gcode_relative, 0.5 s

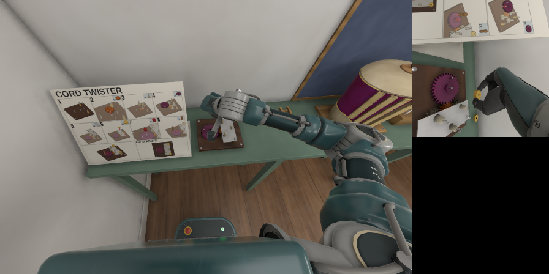R 531 -59 888, 38 -29 -88, 62 78 1, 10, tips 15 29 124, 16 64 125, 7 45 63, -10 43 55, -22 42 51. Base. Camera 122 -6 1361, 53 -2 -85, -4 -100 0

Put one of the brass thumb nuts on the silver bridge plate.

G91 G1 X-37.5 Y-44.6 Z5.0 A-1.3 B0.0 C-20.2 S0.0
